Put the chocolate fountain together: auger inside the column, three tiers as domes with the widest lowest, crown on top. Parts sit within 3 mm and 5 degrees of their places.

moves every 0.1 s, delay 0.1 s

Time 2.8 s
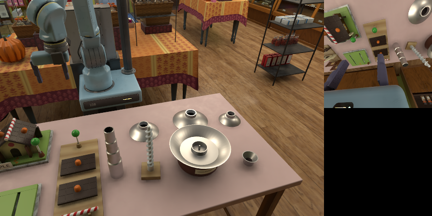C536 R415591417500600500596500529072e416514494

hold
B500504500
B500514500
B500528500
B500541500
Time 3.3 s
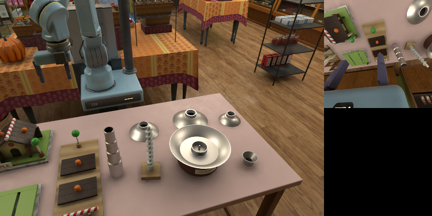C536 R418591418500600500596500529072e419514495

B500551500
B501556500
B501558500
B500556500
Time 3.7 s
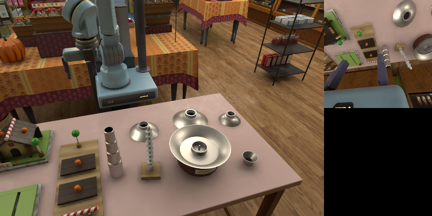C536 R440591424500600500596500529072e438514501

B500551500
B500542500
B500530500
B500516500
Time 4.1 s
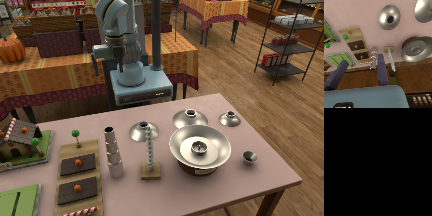C536 R460591430499600500596501529072e460514507

hold
hold
hold
hold
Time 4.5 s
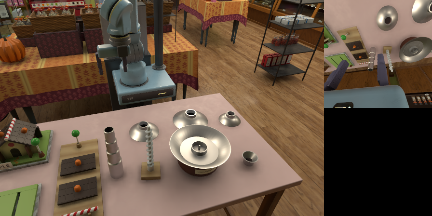C536 R462591431500600500596500529072e464514508

hold
hold
R508502499502497501474
R517505497504493501500
R527509494506489502500
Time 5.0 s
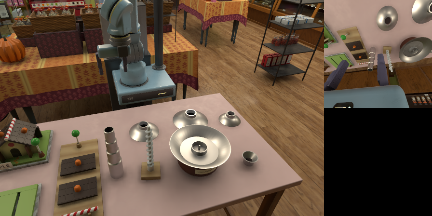C536 R463591431499600501595501530072e464514507

R533511491507486503500
R536513488508485504500
R534514485508485505500
R532514482507485505500
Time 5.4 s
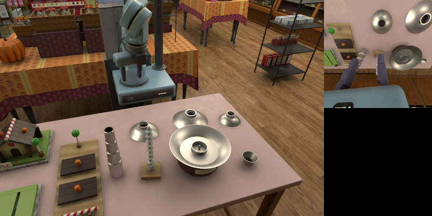C536 R476596427494599511588500548046e471518498

R531515480507484505500
R528515478507484506500
R525515476506484506500
R523516474506485506500
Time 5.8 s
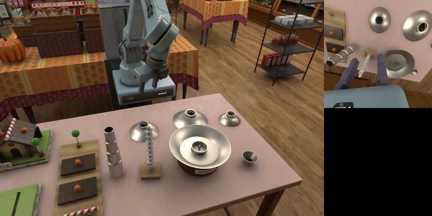C536 R489602418482597519574501568046e481527484

R520517472506485507500
R516518471505484507500
R512518471504484507500
R508519470504485508500
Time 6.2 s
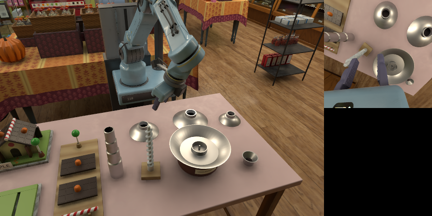C536 R497608407469593522558500581046e491541470

R504519469504485508500
R498519470503485508500
R493519472503485508500
R492515478502488507500
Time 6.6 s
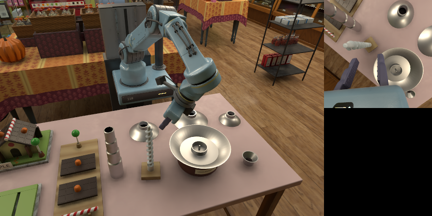C536 R500617392452586518535500594046e497557459

R493510485501492505500
R495504493500496502500
hold
hold
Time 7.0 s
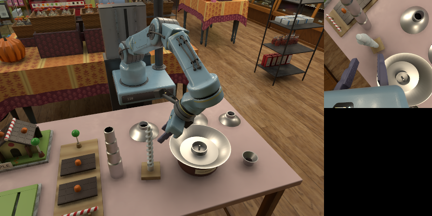C536 R497622385444582513523500597046e499564454

hold
R492505501
R482510503
R475512503
